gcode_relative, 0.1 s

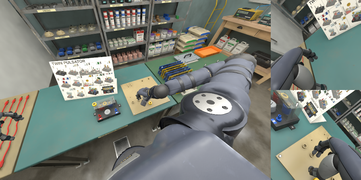R 350 -301 70, 1 0 -100, 100 4 1, 33, tips 15 23 124, 24 71 125, 6 71 126, -10 41 66, -21 40 59. L 544 297 195, 2 1 -100, -96 28 -2, 75, tips 15 -2 124, 24 -91 126, 7 -92 126, -10 -41 66, -22 -39 59. Base. Head -39 51. Camera 110 -48 616, 49 -40 -78, -63 -78 0

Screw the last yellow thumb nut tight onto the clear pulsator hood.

T1 G91 G1 X-5.0 Y-8.6 Z-3.7 A-0.1 B0.0 C4.3 S33.7
T2 G91 G1 X0.0 Y0.0 Z0.0 A0.0 B0.0 C0.0 S74.9
